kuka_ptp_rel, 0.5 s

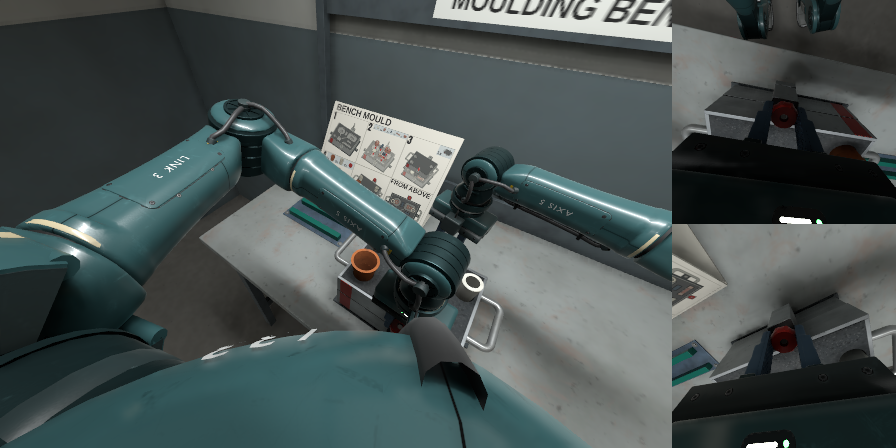R joints 77 26 -87 83 -102 86 88, 508 -104 135, 0 0 -100, -51 -86 0, 30. L joints 87 7 -105 115 -99 78 -90, 284 -33 135, 0 0 -100, 33 94 0, 30. Torso joints 435. Base. Camera 104 26 581, 63 22 -74, 33 -95 0

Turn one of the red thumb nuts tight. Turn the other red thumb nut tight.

R: PTP_REL {A1 0.04, A2 0.02, A3 -0.06, A4 0.02, A5 0.03, A6 -0.01, A7 -1.27}
R: GRIP(0.0)
L: PTP_REL {A1 -0.20, A2 0.06, A3 0.16, A4 -0.01, A5 -0.11, A6 0.19, A7 3.20}
L: GRIP(0.0)
